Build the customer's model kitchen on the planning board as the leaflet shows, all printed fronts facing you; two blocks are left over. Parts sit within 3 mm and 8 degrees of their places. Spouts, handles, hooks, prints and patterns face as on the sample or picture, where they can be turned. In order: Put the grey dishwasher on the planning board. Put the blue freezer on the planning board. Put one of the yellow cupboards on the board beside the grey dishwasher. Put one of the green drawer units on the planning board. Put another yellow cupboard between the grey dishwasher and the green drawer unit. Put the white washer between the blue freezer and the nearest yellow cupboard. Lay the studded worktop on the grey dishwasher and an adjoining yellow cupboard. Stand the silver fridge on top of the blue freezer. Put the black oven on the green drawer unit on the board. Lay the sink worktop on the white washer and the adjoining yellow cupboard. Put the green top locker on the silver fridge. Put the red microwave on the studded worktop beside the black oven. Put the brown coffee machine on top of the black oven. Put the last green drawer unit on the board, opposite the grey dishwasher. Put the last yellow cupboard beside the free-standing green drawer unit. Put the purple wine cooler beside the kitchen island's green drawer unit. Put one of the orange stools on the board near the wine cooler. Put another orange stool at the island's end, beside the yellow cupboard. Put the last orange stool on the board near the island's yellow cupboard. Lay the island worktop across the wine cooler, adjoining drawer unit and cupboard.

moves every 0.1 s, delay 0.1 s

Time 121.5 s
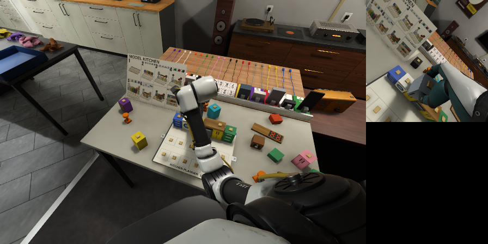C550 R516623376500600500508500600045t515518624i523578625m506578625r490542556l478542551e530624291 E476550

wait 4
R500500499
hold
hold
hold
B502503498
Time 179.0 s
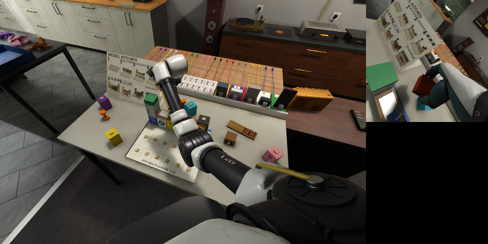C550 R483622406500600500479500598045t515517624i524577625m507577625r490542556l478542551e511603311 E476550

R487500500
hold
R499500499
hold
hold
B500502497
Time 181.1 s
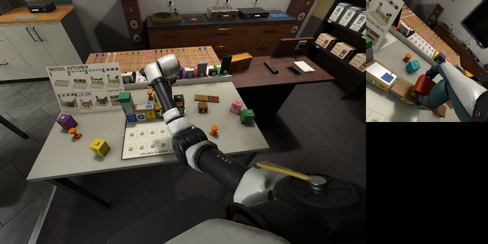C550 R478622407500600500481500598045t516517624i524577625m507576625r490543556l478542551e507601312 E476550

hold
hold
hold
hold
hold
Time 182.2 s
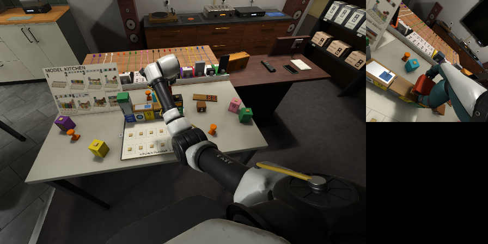C550 R478623406500600500480500598045t516517624i524577625m507576625r490543556l478542551e507601311 E476550

R500532498t501533491
R500535499
R500530499
R499520498
R499512498
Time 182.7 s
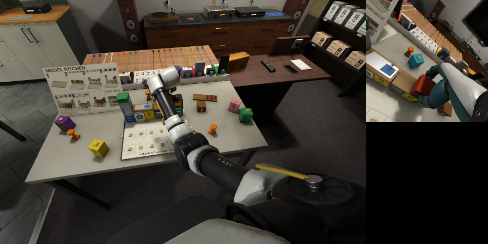C550 R478636406501600500480500598045t515517624i524577625m507577625r490543556l478542551e508604308 E476550

R499507499
R500506499
R500504499
hold
hold
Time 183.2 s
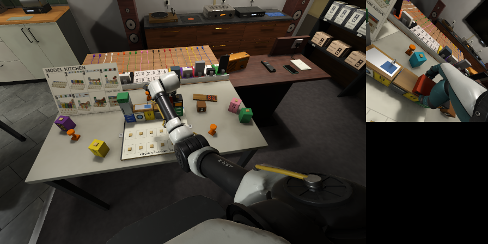C550 R478640406501600500480500598045t515517624i524577625m507577625r490543556l478542551e508605308 E476550

R500502499500500500500t501517497i499492499m500491498
R500501499t500499500i500499500m500499500
R500500499t500498500i500502500m500502500
R500499499t500497500i500504500m500504500
R500494499t500492500i500510500m500510500r500499502l500499501
R500487499r500498504l501497503
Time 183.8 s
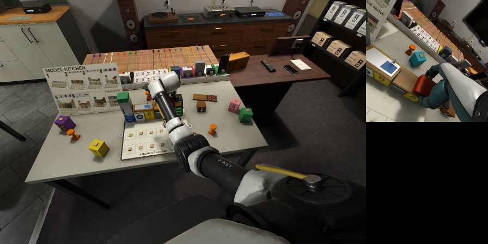C550 R478640406501600500480500598052t515513624i524580625m507580625r490543556l478542551e508605308 E476550

R503476500t500496500i500503500m500504500r500499503l501498505
R508470501i499500500r500499506
R520474504500501500500l500500502
R531483507500502500500r500499505l500500502
R542493511500503500500r500500502
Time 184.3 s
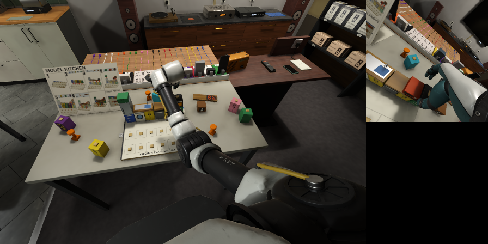C550 R486628408501600500481500598063t515507624i523586625m507586625r490540564l478539556e512604312 E476550

R549500513500503500500r500500502l500500502
R552510513500503500500
R550519512500503500500l501500502
R547527511500503500500
R544532511500503500500
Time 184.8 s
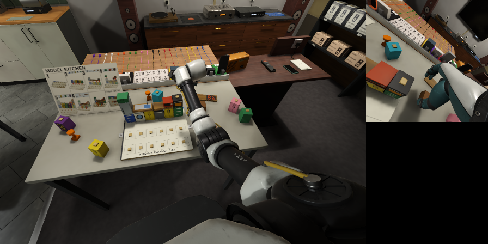C550 R508632415500600500486500599063t515507624i523586625m507586625r490540566l479539559e525605315 E476550

R540535510
R536535508501502500500
R527528506501502500500
R517518504
R507508501
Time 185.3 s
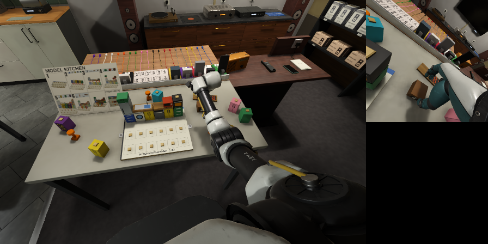C550 R526649421500600500490500599063t515507624i523586625m507586625r490540566l479539559e537605317 E476550

R501503499
hold
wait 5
R499506498500501500500
R498513498
R498521498
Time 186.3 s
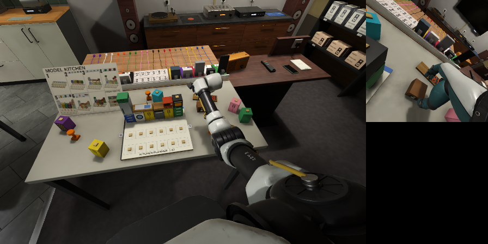C550 R527651420500600500490500600063t515507624i523586625m507586625r490540566l479539559e537606317 E476550

R499523499
R500523499500500500500
R500519499t500504500i500496500m500496500
R500513499t501508500r500500499
R500507499t500504500r500499500
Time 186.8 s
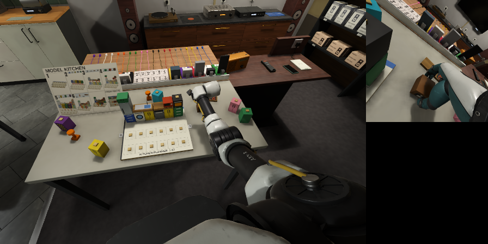C550 R527661420500600500490500600062t515508624i523585625m507585625r490540566l479539559e536605317 E476550

Rt501509499i500495500m499495499r500500499
Rt500499500i501500500m499500500r500500501
Rm500501500
Rt500504500i500498500m500498500
Rt501518497i499490499m500491498r500500497l500500498
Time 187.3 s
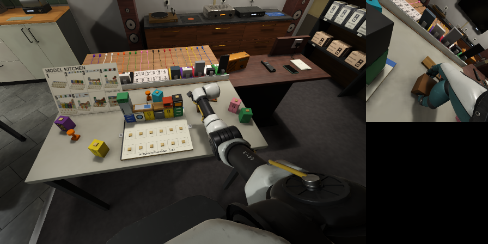C550 R527662420500600500490500600053t515513624i524581625m506581625r490540566l479539559e535605317 E476550

Rt502530493i499484498m500485497
Rt500505500i500497500m500498500r500500499l500500501
R499500499t501516497i499492499m500492498r500500499l500501500
Rt502528493i498486498m499486497r500500497l500501498
Rt503532491i498484497m499485496l501500497
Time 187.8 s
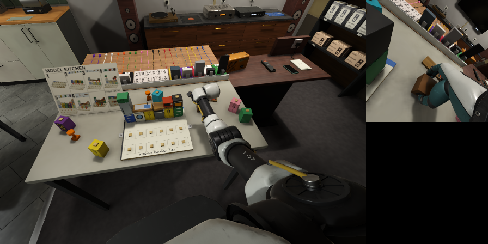C550 R527663420500600500490500600046t515517624i524579625m506579625r490540564l479540558e535605317 E476550

Rt503533491i499482497m500483496r500500497l501501498
Rr500500497l501501498
Rm500484496l500500498
Rt502534490r500501497l500500498
R500499499
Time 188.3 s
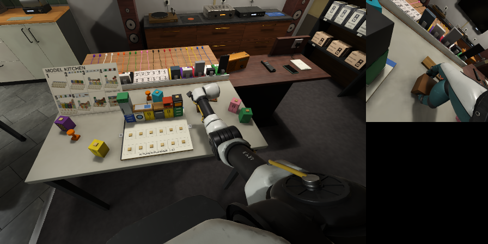C550 R527662420500600500490500600045t515518624i524578625m507578625r490540559l479540554e535605317 E476550

R500493499r500501498l500501498
R500485499
R499470499
R497458498t504534490r499501499l500501499
R490449496
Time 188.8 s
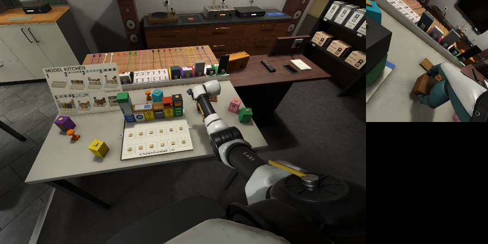C550 R527654420500600500490500600045t515518624i524578625m507578625r490541557l478541552e537606316 E476550

R481450493500499500500
R470451490500498500500r500502499l500500499
R463455488500497500500
R457458486499497500500
R455464485499496500500
